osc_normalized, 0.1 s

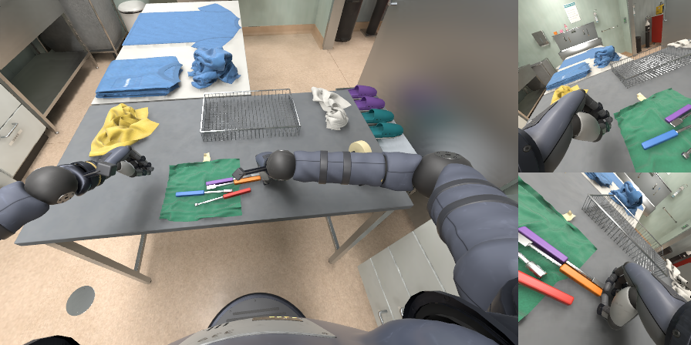R 529 -63 839, 0 0 -100, 99 14 0, 0, tips 18 37 106, 19 58 108, 6 43 74, -10 40 66, -22 39 60. L 520 271 938, 19 -37 -91, -98 0 -20, 0, tips 14 -43 123, 22 -52 126, 4 -50 125, -13 -51 122, -27 -53 109. Base. Head -6 54. Camera 123 -7 1438, 58 -6 -81, -10 -99 0

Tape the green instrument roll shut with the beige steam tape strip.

[-0.005, 0.019, 0.003, 0.000, 0.000, 0.000, 0.99, 0.000, 0.000, 0.000, 0.000, 0.000, 0.000, 0.000, 0.000, 0.000, 0.000, 0.000, 0.000, 0.000, 0.000, 0.000, 0.000, 0.000, 0.000, 0.000, 0.000, 0.000, 1.00, 0.000, 0.000, 0.000, 0.000, 0.000, 0.000, 0.000, 0.000, 0.000, 0.000, 0.000, 0.000, 0.000, 0.000, 0.000, 0.000, 0.000, 0.000, 0.000, 0.000]
